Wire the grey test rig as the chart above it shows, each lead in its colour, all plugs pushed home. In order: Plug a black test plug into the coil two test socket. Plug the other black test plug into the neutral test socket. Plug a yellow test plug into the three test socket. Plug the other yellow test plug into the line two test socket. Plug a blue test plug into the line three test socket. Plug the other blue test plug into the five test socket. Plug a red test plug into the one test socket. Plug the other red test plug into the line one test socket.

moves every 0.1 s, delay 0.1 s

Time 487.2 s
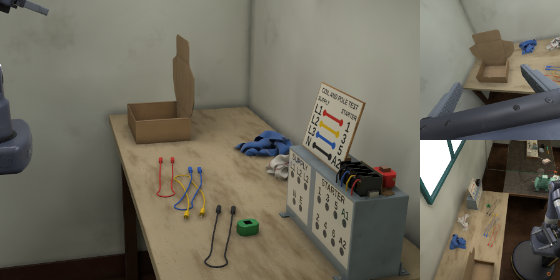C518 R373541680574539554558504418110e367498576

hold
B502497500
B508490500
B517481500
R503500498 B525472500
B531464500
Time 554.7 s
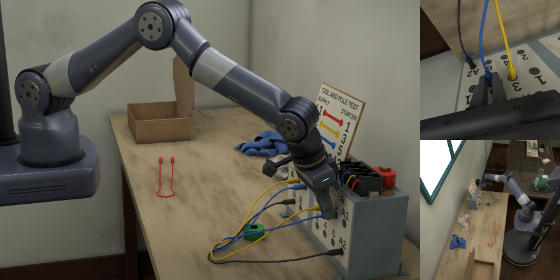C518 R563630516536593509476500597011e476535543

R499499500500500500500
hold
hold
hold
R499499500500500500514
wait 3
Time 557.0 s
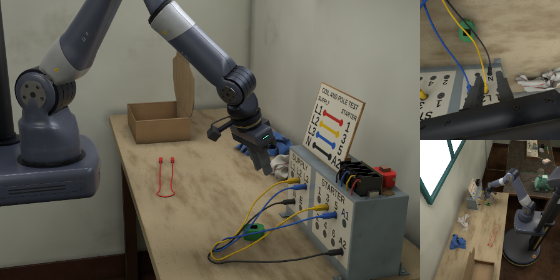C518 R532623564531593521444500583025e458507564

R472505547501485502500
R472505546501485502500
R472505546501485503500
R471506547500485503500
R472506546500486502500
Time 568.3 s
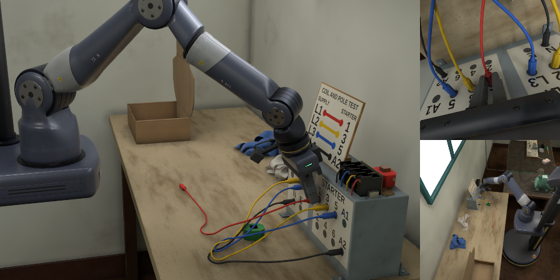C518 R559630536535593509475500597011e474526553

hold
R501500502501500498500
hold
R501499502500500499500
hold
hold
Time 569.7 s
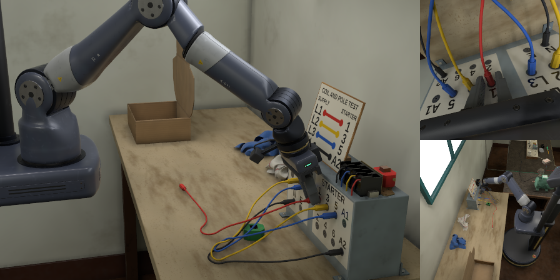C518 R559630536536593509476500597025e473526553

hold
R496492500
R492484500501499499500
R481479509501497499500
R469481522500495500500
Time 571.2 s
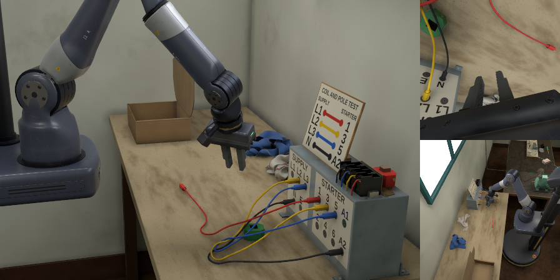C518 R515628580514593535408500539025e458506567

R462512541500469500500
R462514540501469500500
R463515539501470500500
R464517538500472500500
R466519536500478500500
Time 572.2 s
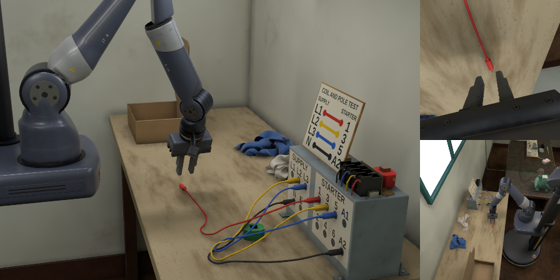C518 R483647617485593534408500461025e465513590

R500500499
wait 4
R500500499
hold
hold
R499505500500499500500
R498512501
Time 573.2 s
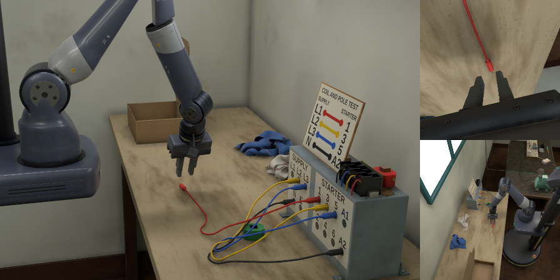C518 R483648617485593534408500461025e466514591

R498519502
R497522503
R497519503
R498512502
R499505501
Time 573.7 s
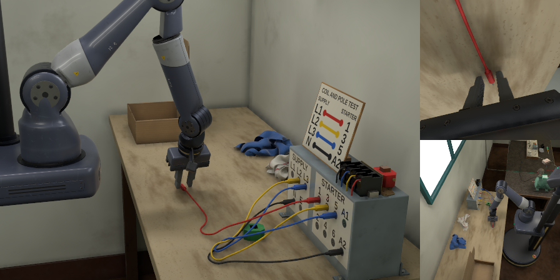C518 R482658618485593534408500460025e472521593

hold
hold
R500499499500499500475
hold
hold
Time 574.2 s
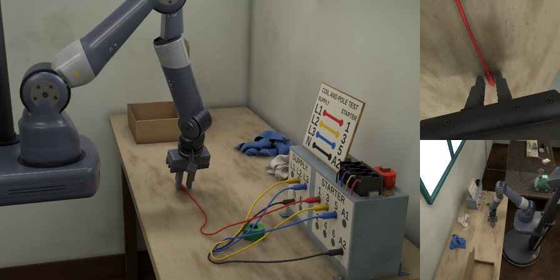C518 R482659618485593534409500459017e473522594

hold
hold
hold
R499491500501501500500
R500480499501502500500
R503467497500507501500
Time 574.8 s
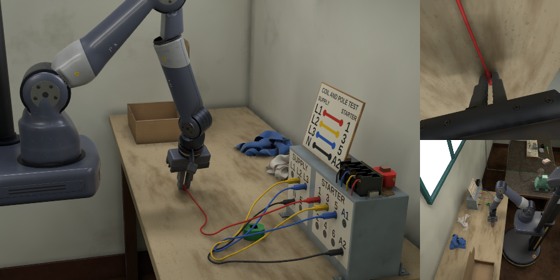C518 R482658618485593535408500460011e472521594

R507460494499514501500
R516467486499521501500
R525479479500526502500
R529487476499528503500
R529490475498528503500
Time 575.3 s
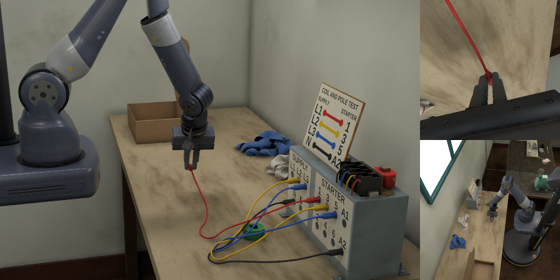C518 R489641613494593537401498489011e461509586

R529491475498528503500
R529492475498528503500
R528493475498528504500
R528494474498528504500
R528495474497527503500
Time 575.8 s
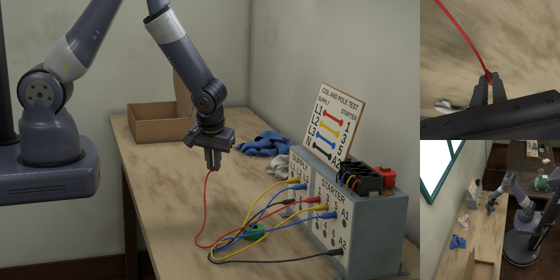C518 R505636599507594534410492542011e461508578

R529495474497528503500
R529494474497528503500
R529494474496528502500
R531494474496528498500
R533494474497526494500
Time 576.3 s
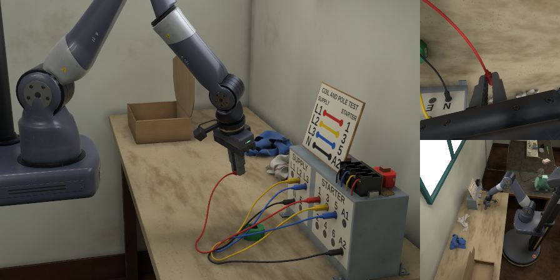C518 R521634584517596522444491582011e462509574

R538493474497521491500
R540493477498515490500
R533495486499509493500
R522497495
R511498500
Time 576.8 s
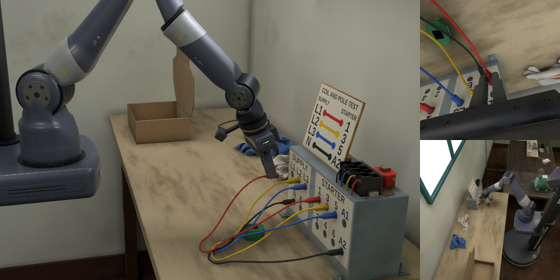C518 R541631572535593510475500597011e465512571

hold
hold
hold
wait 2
R498500500
hold
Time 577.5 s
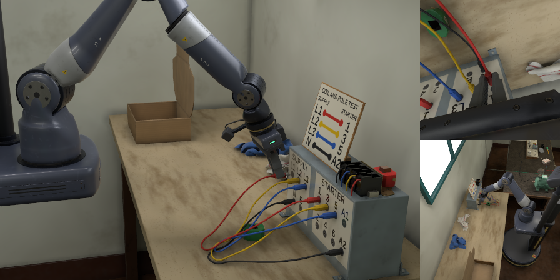C518 R544630572536593509475500597011e467513572

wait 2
R500499501
R502498501
R503498501
R504499501
R504500501
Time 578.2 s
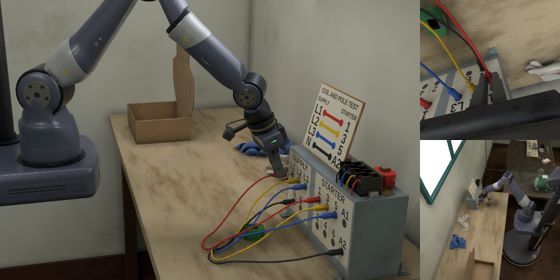C518 R545630573536593509475500597011e467513572

R504499501
R505499502
R506499502
R506499502
R506499502
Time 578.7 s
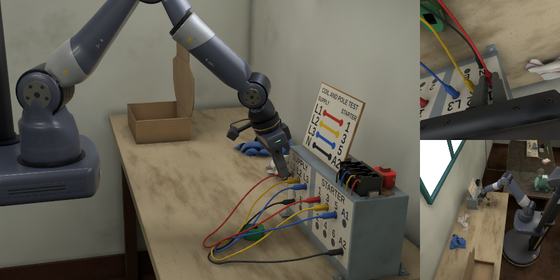C518 R547630573535593509475500597011e468515572

R507499502
R508499503
R509499503
R510499503
R512499504
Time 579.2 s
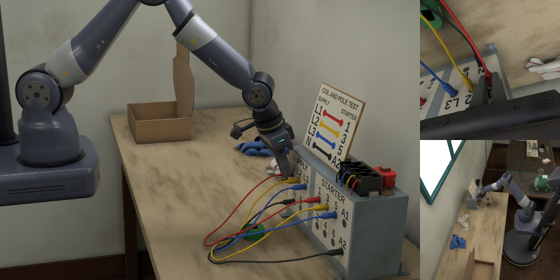C518 R549630574534594509475500597011e469516573

R501500500500500500500
R501500501501500498500
hold
hold
R502499501500500499500
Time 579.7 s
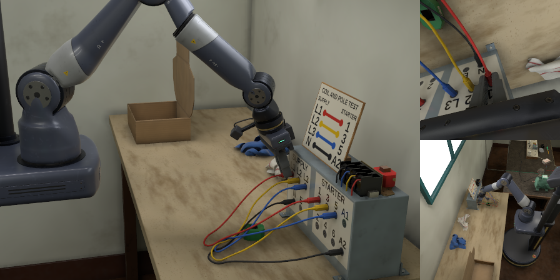C518 R549630574534594509475500597011e469516572

hold
hold
R501499501501500498500
hold
R501499501500500498500
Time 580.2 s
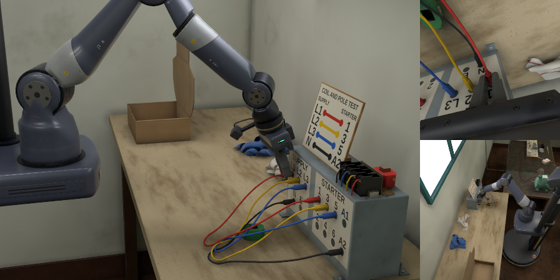C518 R549630574534593509475500597011e469516572

hold
hold
R499499500500500500500
hold
hold
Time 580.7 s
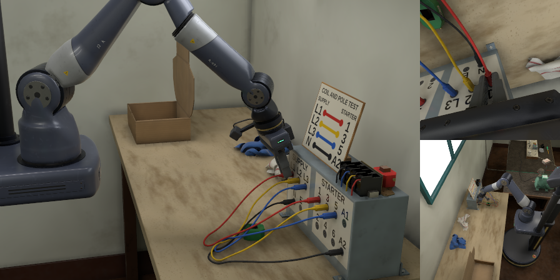C518 R549630574535593509475500597011e469516573

hold
R499500500500500500514
hold
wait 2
R499498500
R497491499501500499500
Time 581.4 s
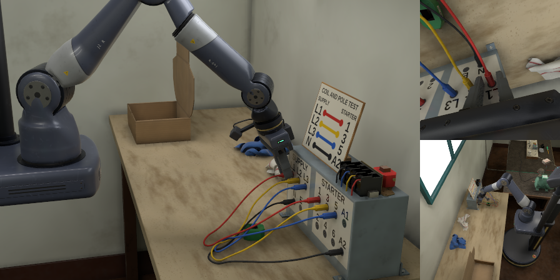C518 R549630574535593509475500597025e469516573

R493482498
R485470496
R478462495500500500515
R468463492
R460469489500500501518
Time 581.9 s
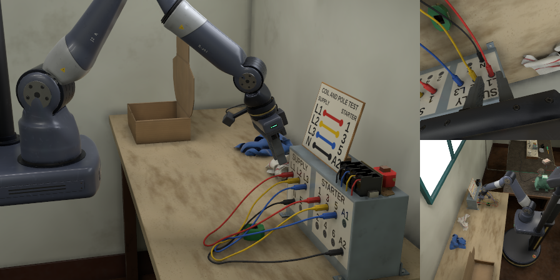C518 R543618572536593509475500597025e460507572

R457474488
R457478489500500501504
R465484492
R476489494
R488494496
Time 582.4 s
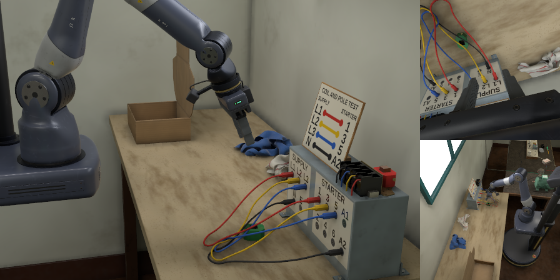C518 R522605567535593509475500597046e439494571

R496498498
hold
hold
hold
hold
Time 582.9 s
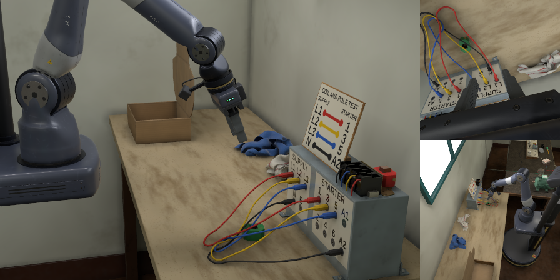C518 R519604566535593509475500597046e436493571

hold
hold
hold
hold
hold
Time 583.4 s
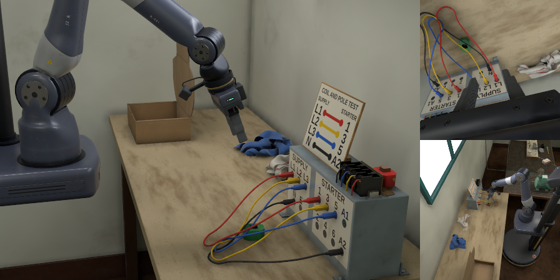C518 R519604566535593509475500597046e436493571

hold
hold
hold
hold
hold
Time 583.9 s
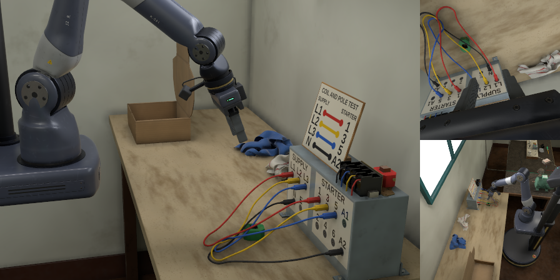C518 R519604566535593509475500597046e436493571

done
